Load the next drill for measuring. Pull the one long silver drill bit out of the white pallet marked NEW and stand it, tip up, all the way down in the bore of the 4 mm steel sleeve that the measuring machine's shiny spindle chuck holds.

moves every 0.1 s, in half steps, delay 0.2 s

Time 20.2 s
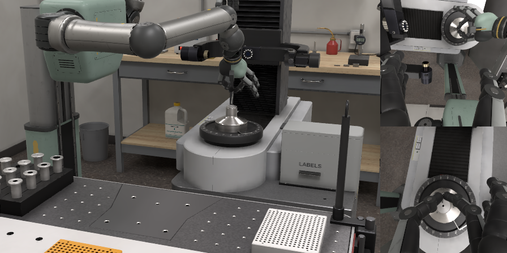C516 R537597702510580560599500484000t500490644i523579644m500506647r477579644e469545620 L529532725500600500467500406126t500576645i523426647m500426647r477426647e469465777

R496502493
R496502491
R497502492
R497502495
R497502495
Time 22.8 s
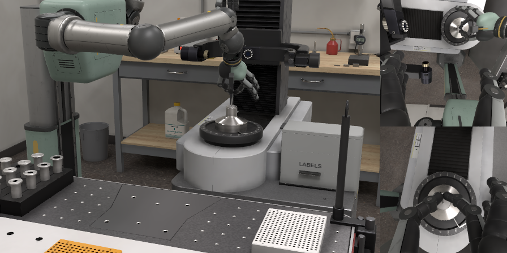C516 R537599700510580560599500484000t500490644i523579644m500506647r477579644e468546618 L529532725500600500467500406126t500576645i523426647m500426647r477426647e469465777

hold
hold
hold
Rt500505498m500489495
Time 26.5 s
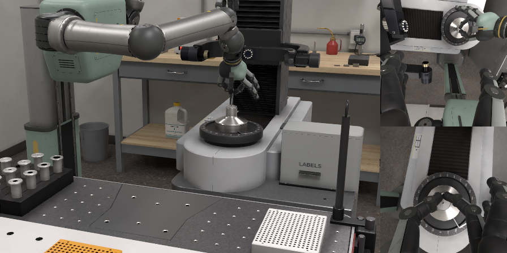C516 R537599700510580560599500484000t500490644i523579644m500506647r477579644e468546618 L529532725500600500467500406126t500576645i523426647m500426647r477426647e469465777

hold
hold
hold
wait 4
R498498501
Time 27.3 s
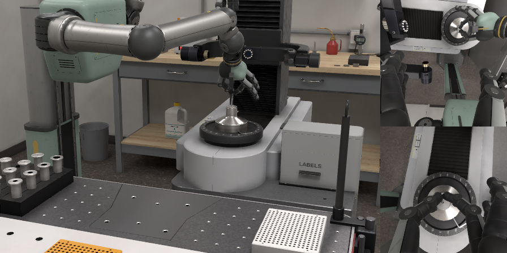C516 R537599700510580560599500484000t500490644i523579644m500506647r477579644e468546618 L529532725500600500467500406126t500576645i523426647m500426647r477426647e469465777

R498498504
hold
hold
R497498502
R498498504
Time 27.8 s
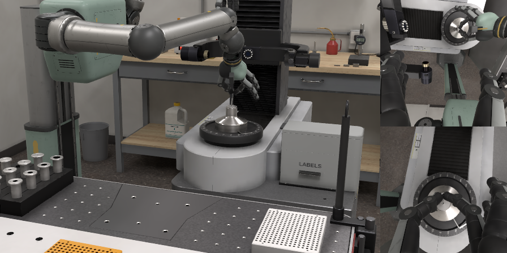C516 R537599700510580560599500484000t500490644i523579644m500506647r477579644e468546619 L529532725500600500467500406126t500576645i523426647m500426647r477426647e469465777

hold
hold
hold
R496498498
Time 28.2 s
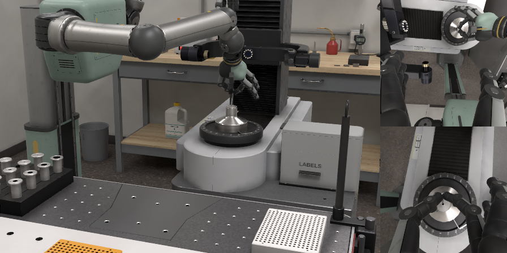C516 R537599701510580560599500484000t500490644i523579644m500506647r477579644e468546619 L529532725500600500467500406126t500576645i523426647m500426647r477426647e469465777

R498498497
R498498497
R498498497
R497498495
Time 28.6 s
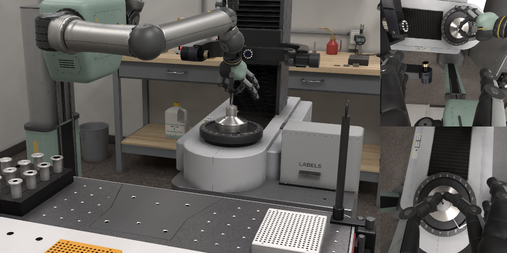C516 R537599700510580560599500484000t500490644i523579644m500506647r477579644e468546619 L529531725500600500467500406126t500576645i523426647m500426647r477426647e469465777

hold
hold
R497500499
hold
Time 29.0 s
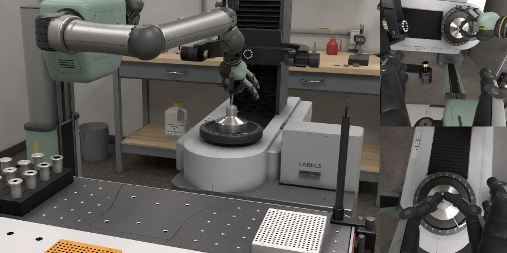C516 R537599699510580560599500484000t500490644i523579644m500506647r477579644e468546618 L529532725500600500467500406126t500576645i523426647m500426647r477426647e469465777

R498500501
hold
hold
R497500499
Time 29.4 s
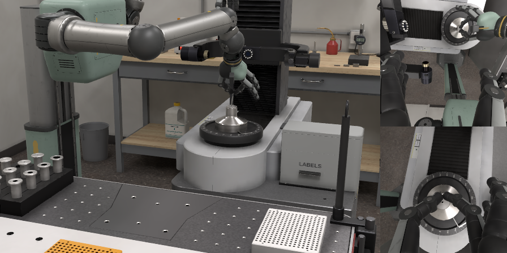C516 R537599699510580560599500484000t500490644i523579644m500506647r477579644e468546618 L529532725500600500467500406126t500576645i523426647m500426647r477426647e469465777

hold
hold
hold
R497496499
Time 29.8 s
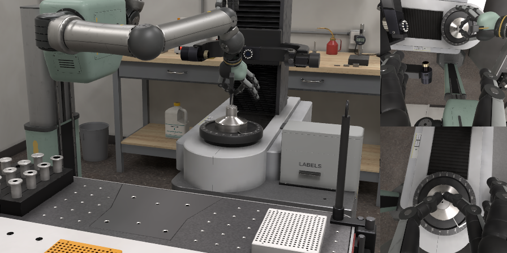C516 R537599699510580560599500484000t500490644i523579644m500506647r477579644e468546618 L529532725500600500467500406126t500576645i523426647m500426647r477426647e469465777

hold
R497496502
R497496502
hold
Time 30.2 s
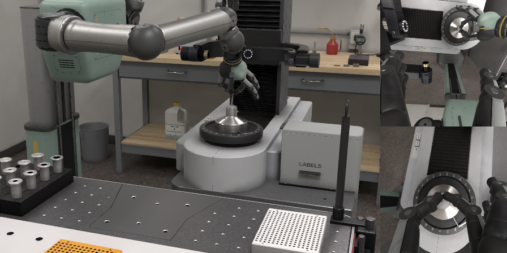C516 R537598699510580560599500484000t500490644i523579644m500506647r477579644e468546618 L529532725499600500467500406126t500576645i523426647m500426647r477426647e469465777

hold
hold
R498500501
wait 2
R497500499
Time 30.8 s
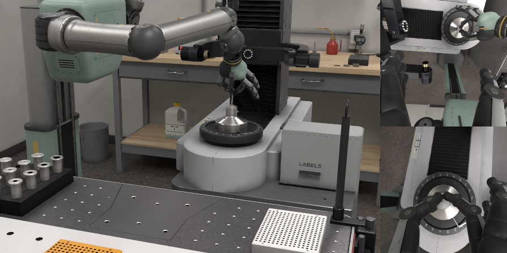C516 R537599699510580560599500484000t500490644i523579644m500506647r477579644e468546618 L529532725500600500467500406126t500576645i523426647m500426647r477426647e469465777

hold
R497500502
hold
R498498504
Rt500504499
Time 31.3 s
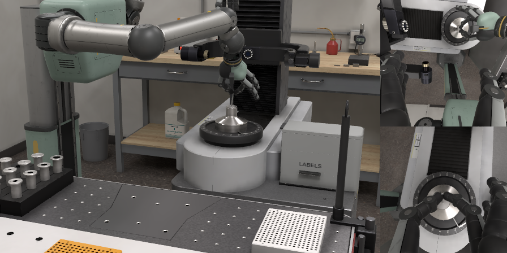C516 R537599700510580560599500484000t500490644i523579644m500506647r477579644e468546618 L529532725500600500467500406126t500576645i523426647m500426647r477426647e469465777

hold
R498500501
hold
hold
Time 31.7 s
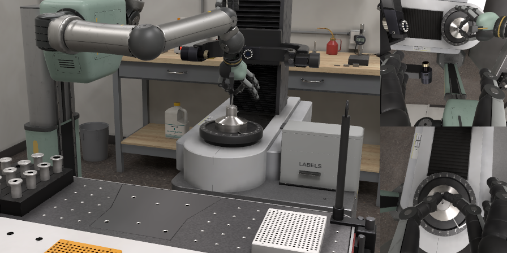C516 R537599700510580560599500484000t500489645i523579644m500505647r477579644e468546619 L529532726500600500467500406126t500576645i523426647m500426647r477426647e469465777

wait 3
R496500501
hold
hold
R498500501
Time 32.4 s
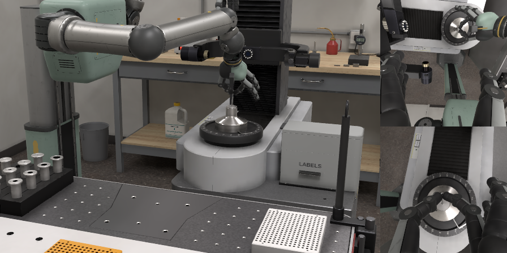C516 R537599700510580560599500484000t500489645i523579644m500505647r477579644e468547619 L529532725500600500467500406126t500576645i523426647m500426647r477426647e469465777

hold
R497500499
hold
R496500498
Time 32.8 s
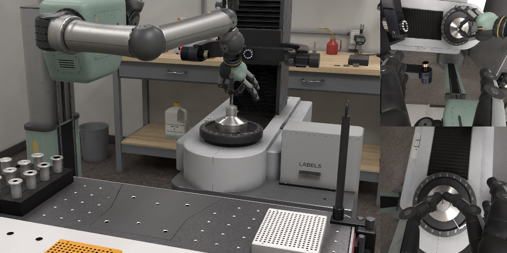C516 R537600700510580560599500484000t500489645i523579644m500505647r477579644e468547619 L529532725500600500467500406126t500576645i523426647m500426647r477426647e469465777

R495500496t500506497
R494500494
R494500494
R494500494
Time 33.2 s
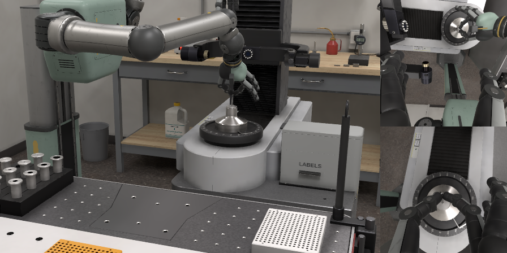C516 R537600699510580560599500484000t500489645i523579644m500505647r477579644e468547618 L529532726500600500467500406126t500576645i523426647m500426647r477426647e469465777

R494500494
R494502494
R496502493
R497504495t500505498i500501500m500492496r500501500
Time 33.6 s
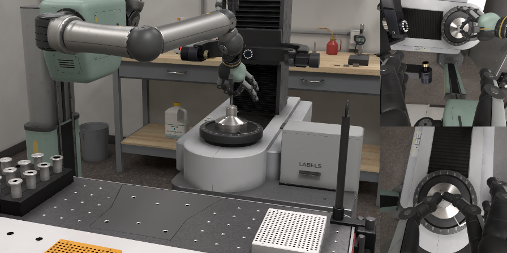C516 R536600698510580560599500484000t500489645i523579644m500505647r477579644e467547617 L529532725500600500467500406126t500576645i523426647m500426647r477426647e469465777

R496506498t500503499i500504498m500495497r500504498
R494506499i500507497r500507497
R496506501i500507496r500507496
R497508499i500506496r500506496
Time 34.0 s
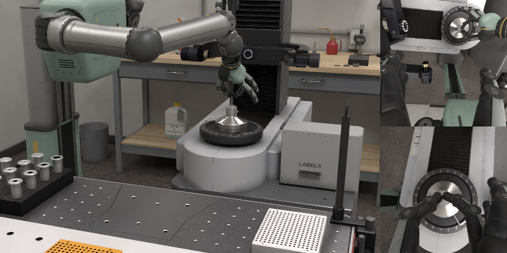C516 R536601697510580560599500484000t500489645i523582643m500506647r477582643e466548616 L529532725500600500467500406126t500576645i523426647m500426647r477426647e469465777

R497508499
R498506501
R498506501i500502499m500494498r500502499
R498506501
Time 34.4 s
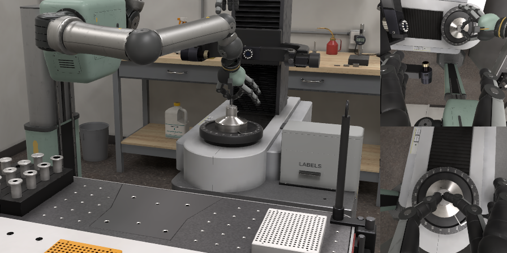C516 R536603697510580560599500484000t500489645i523588639m500506646r477588639e466549616 L529532725500600500467500406126t500576645i523426647m500426647r477426647e469465777

R497504499
R497502502
R497502502
hold
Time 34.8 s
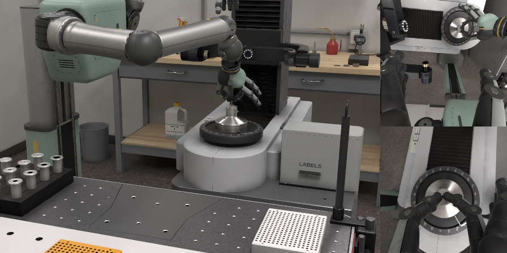C516 R536605697510580560599500484000t500489645i523590638m500506647r477590638e466550616 L529531725500600500467500406126t500576645i523426647m500426647r477426647e469465777

R498502501
hold
hold
R498500501
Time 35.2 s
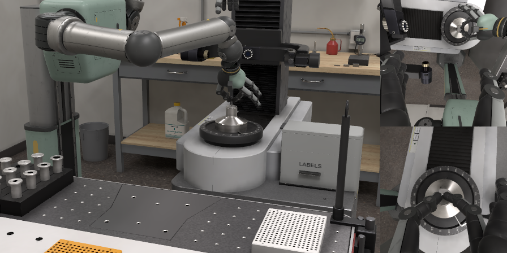C516 R536605697510580560599500484000t500489645i523590638m500506647r477590638e466550616 L529532725500600500467500406126t500576645i523426647m500426647r477426647e469465777

hold
R497500502
R497500502
R498498501
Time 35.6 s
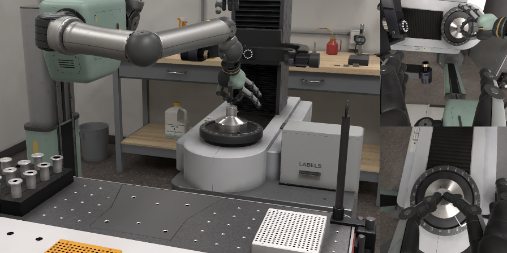C516 R536606697510580560599500484000t500489645i523590638m500506647r477590638e466550616 L529531725500600500467500406126t500576645i523426647m500426647r477426647e469465777

hold
hold
hold
hold
hold
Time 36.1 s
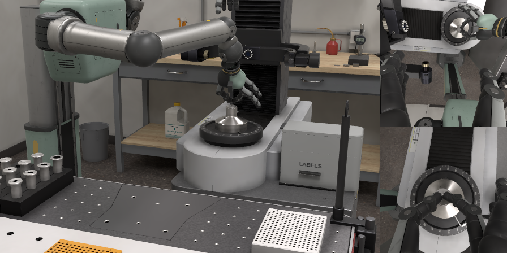C516 R536606697510580560599500484000t500489645i523591638m500506647r477591638e466550616 L529532725500600500467500406126t500576645i523426647m500426647r477426647e469465777

Ri500501500m500495498r500501500
Rt500501499i500501500m500498499r500501500
Rt500499500i500499500m500501500r500499500
Ri500499500r500499500
Rt500499500m500501500
Rt500499500m500501500
Rt500497500m500502500
Rt500493500i500503498m500507500r500503498
Ri500507495m500508500r500507495
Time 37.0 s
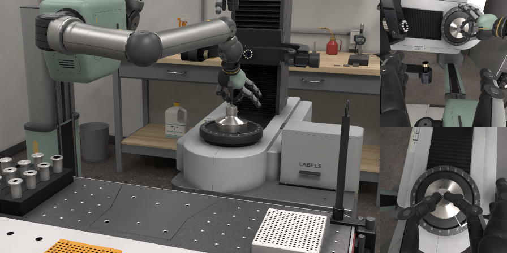C516 R536606697510580560599500484003t500487645i523590638m500508647r477590638e466550616 L529532725500600500467500406126t500576645i523426647m500426647r477426647e469465777

Rt500496500i500508494r500508494
Rt500499500i500507495r500507495
Rt500501500i500505496r500505496
Ri500504497m500502500r500504497
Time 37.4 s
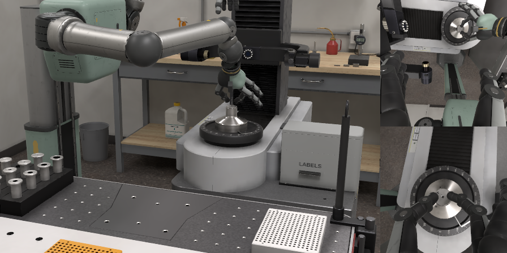C516 R536606697510580560599500484016t500481645i523597634m500515647r477597634e466550616 L529532725500600500467500406126t500576645i523426647m500426647r477426647e469465777

R496492501t500497500i500503497m500505500r500503497
R496482501t500493500m500508500
R497468499t500490500m500510500
R499458498t500491500m500508500
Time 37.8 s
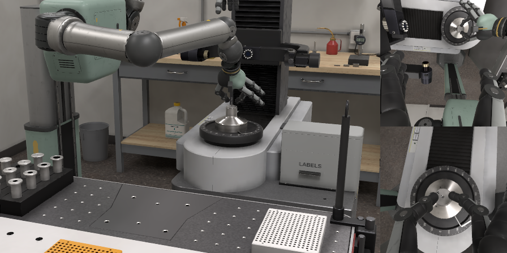C516 R536605697510580560599500484020t500481645i523601630m500518647r477601630e466550616 L529532725500600500467500406126t500576645i523426647m500426647r477426647e469465777

R500450488
R500446474i500500501r500500501e495456492
R501456450e485452481
R501470428i500500501r500500501e479462475
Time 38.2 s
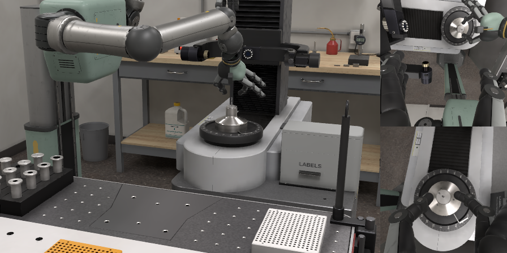C516 R536595695510580560599500484038t500471645i523602629m500527647r477602629e466543615 L529532726500600500467500406126t500576645i523426647m500426647r477426647e469465777

R504480414e476462475
R504484411498500501500e480464480
R503486424i500501499r500501499e485472488
R501488440i500502498r500502498e490478492
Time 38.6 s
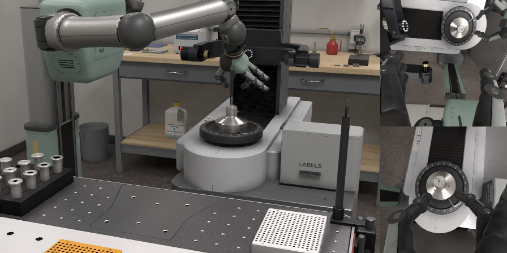C516 R537589679510580560599500484039t500471645i523601630m500527647r477601630e460535609 L529531725500600500467500406126t500576645i523426647m500426647r477426647e469465777

R501490454e493476497
R501494468e496478501
R500498481
hold
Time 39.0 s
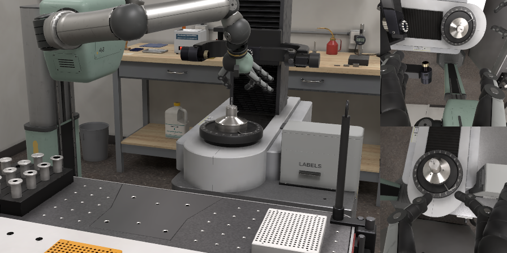C516 R538587666510580559599500484039t500471645i523601631m500527647r477601631e458530607 L529531725500600500467500406126t500576645i523426647m500426647r477426647e469465777

hold
hold
hold
hold
R498498504
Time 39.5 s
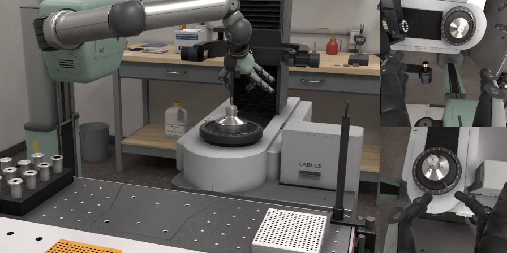C516 R538587664510580559599500484039t500471645i523601631m500527647r477601631e457529607 L529531725500600501467500406126t500576645i523426647m500426647r477426647e469465777

hold
R497498502
hold
hold
hold
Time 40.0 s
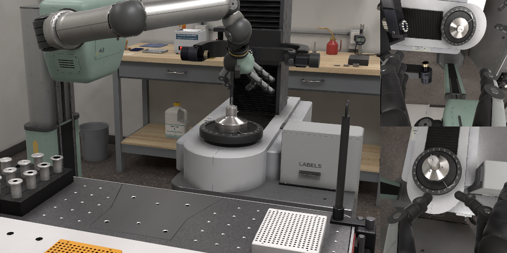C516 R538587665510580559599500484039t500471645i523601631m500527647r477601631e457529607 L529532725500600501467500406126t500576645i523426647m500426647r477426647e469465777

hold
hold
hold
hold
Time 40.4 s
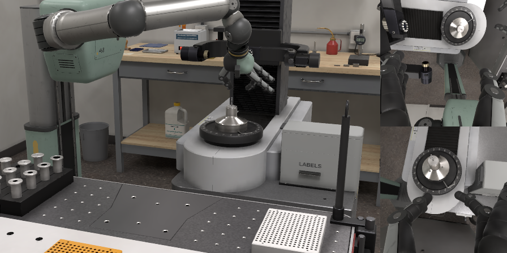C516 R538587665510580559599500484039t500471645i523601631m500527647r477601631e457529607 L529531725500600500467500406126t500576645i523426647m500426647r477426647e469465777

hold
hold
hold
hold
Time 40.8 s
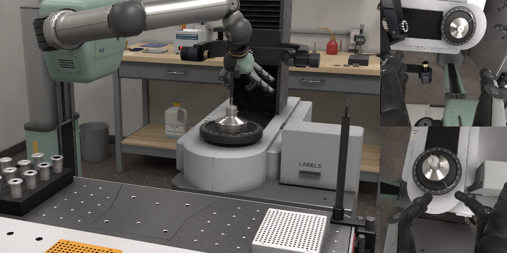C516 R538587665510580559599500484039t500471645i523601631m500527647r477601631e457529607 L529531725500600500467500406126t500576645i523426647m500426647r477426647e469465777

done
